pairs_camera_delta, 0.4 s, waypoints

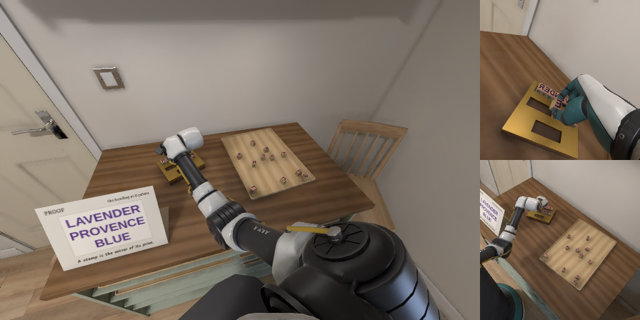R -285 -15 787, -21 63 75, -60 -69 41, 9, tips 15 31 124, 16 64 125, 7 45 63, -10 42 56, -22 41 51. Base. Head -40 42. Camera 1470, 2 -72 -69

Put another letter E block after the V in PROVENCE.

position x=+2 y=+16 z=+18 rotation rx=-0.1 ry=+0.3 rz=+0.3 grip=-9 thumb thumb_x=+1 thumb_y=+16 thumb_z=-5 index index_x=+3 index_y=-17 index_z=-5 middle middle_x=+0 middle_y=+0 middle_z=+0 ring ring_x=+0 ring_y=+0 ring_z=+0 little little_x=+0 little_y=+0 little_z=+0 | base forward=+0 left=+0 turn_left=+0.0 | head pan=+0.2 tilt=-0.1
